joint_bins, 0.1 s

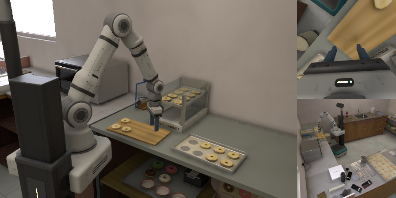R joints 33 27 124 0 28 20, 417 -232 77, 0 0 -100, 79 61 0, 65. Torso joints 509. Base. Camera -822 -640 719, 88 31 -35, 34 -94 2

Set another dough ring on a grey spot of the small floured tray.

117 125 133 127 126 139 151 128 128 128 128
